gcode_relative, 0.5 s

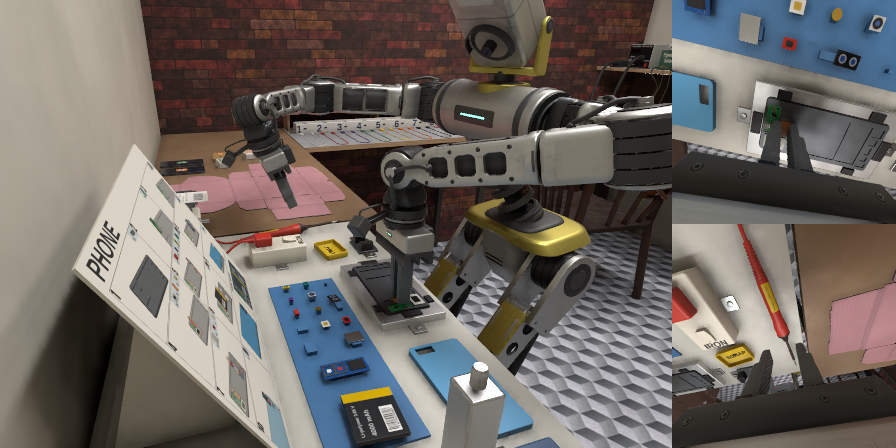R 465 -157 87, -34 4 -94, -11 -99 0, 33. L 396 204 31, 2 6 -100, -11 -99 -6, 10. Base. Camera 743 719 409, -38 -84 -39, -91 41 0

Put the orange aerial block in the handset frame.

T2 G91 G1 X2.1 Y-2.6 Z0.2 A0.0 B0.0 C0.0 S7.8
